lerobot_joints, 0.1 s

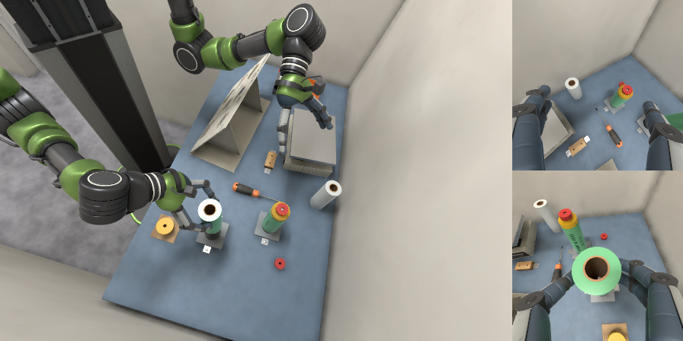R joints -14 4 102 54 -85 56, 560 26 243, 57 42 -71, 59 -81 0, 49, tips 0 -33 145, 12 32 146, -12 33 146. L joints 26 6 122 57 -101 70, 568 310 361, 70 -2 -71, -3 -100 -1, 126, tips 0 75 145, 12 -74 147, -12 -74 147. Torso joints 789. Base. Camera 719 -46 815, -28 38 -88, 61 78 13
{"right_j1.pos": -13.7, "right_j2.pos": 4.2, "right_j3.pos": 102.4, "right_j4.pos": 53.6, "right_j5.pos": -84.8, "right_j6.pos": 56.1, "right_grip.pos": 39, "right_thumb_x.pos": 0.0, "right_thumb_y.pos": -33.2, "right_thumb_z.pos": 144.9, "right_index_x.pos": 11.5, "right_index_y.pos": 32.2, "right_index_z.pos": 146.2, "right_middle_x.pos": -11.5, "right_middle_y.pos": 32.6, "right_middle_z.pos": 146.3, "left_j1.pos": 26.2, "left_j2.pos": 5.7, "left_j3.pos": 122.0, "left_j4.pos": 56.6, "left_j5.pos": -101.3, "left_j6.pos": 70.5, "left_grip.pos": 100, "left_thumb_x.pos": 0.0, "left_thumb_y.pos": 75.2, "left_thumb_z.pos": 145.4, "left_index_x.pos": 11.5, "left_index_y.pos": -74.1, "left_index_z.pos": 146.5, "left_middle_x.pos": -11.5, "left_middle_y.pos": -74.1, "left_middle_z.pos": 146.5, "t1.pos": 788.6, "forward.pos": 0.0, "left.pos": 0.0, "turn_left.pos": 0.0}

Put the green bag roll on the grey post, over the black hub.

{"right_j1.pos": -13.8, "right_j2.pos": 3.3, "right_j3.pos": 95.6, "right_j4.pos": 54.4, "right_j5.pos": -80.1, "right_j6.pos": 49.8, "right_grip.pos": 27, "right_thumb_x.pos": 0.0, "right_thumb_y.pos": -17.5, "right_thumb_z.pos": 141.2, "right_index_x.pos": 11.5, "right_index_y.pos": 18.7, "right_index_z.pos": 143.5, "right_middle_x.pos": -11.5, "right_middle_y.pos": 20.0, "right_middle_z.pos": 143.6, "left_j1.pos": 26.3, "left_j2.pos": 5.6, "left_j3.pos": 122.0, "left_j4.pos": 56.6, "left_j5.pos": -101.3, "left_j6.pos": 70.4, "left_grip.pos": 100, "left_thumb_x.pos": 0.0, "left_thumb_y.pos": 75.2, "left_thumb_z.pos": 145.4, "left_index_x.pos": 11.5, "left_index_y.pos": -74.1, "left_index_z.pos": 146.5, "left_middle_x.pos": -11.5, "left_middle_y.pos": -74.1, "left_middle_z.pos": 146.5, "t1.pos": 788.7, "forward.pos": -0.2, "left.pos": 0.1, "turn_left.pos": 0.0}
